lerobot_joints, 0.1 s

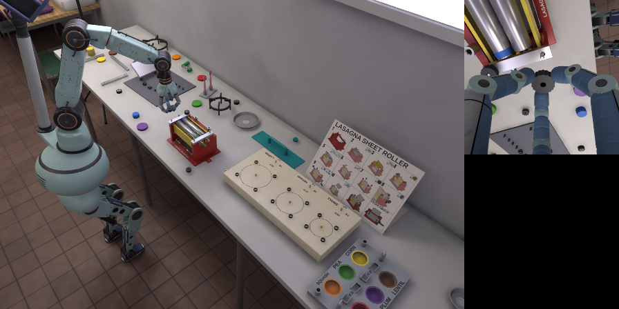R joints 35 7 106 5 59 -163, 350 -239 203, 0 -1 -100, -59 81 0, 22, tips 0 -17 146, 18 10 146, -16 9 146. Torso joints 261. Base. Camera -437 -1457 1250, 51 51 -69, 71 -70 0
{"j1.pos": 34.6, "j2.pos": 7.3, "j3.pos": 106.1, "j4.pos": 5.3, "j5.pos": 59.4, "j6.pos": -163.1, "grip.pos": 15, "thumb_x.pos": 0.0, "thumb_y.pos": -17.4, "thumb_z.pos": 146.4, "index_x.pos": 17.8, "index_y.pos": 10.2, "index_z.pos": 145.9, "middle_x.pos": -16.3, "middle_y.pos": 9.4, "middle_z.pos": 146.2, "t1.pos": 261.1, "forward.pos": 0.0, "left.pos": 0.0, "turn_left.pos": 0.0}

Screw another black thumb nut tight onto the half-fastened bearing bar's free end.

{"j1.pos": 34.4, "j2.pos": 7.2, "j3.pos": 106.2, "j4.pos": 5.2, "j5.pos": 59.4, "j6.pos": -163.0, "grip.pos": 5, "thumb_x.pos": 0.0, "thumb_y.pos": -11.6, "thumb_z.pos": 143.3, "index_x.pos": 10.2, "index_y.pos": 6.2, "index_z.pos": 142.8, "middle_x.pos": -9.2, "middle_y.pos": 4.6, "middle_z.pos": 143.1, "t1.pos": 261.1, "forward.pos": -0.9, "left.pos": -7.7, "turn_left.pos": 0.0}
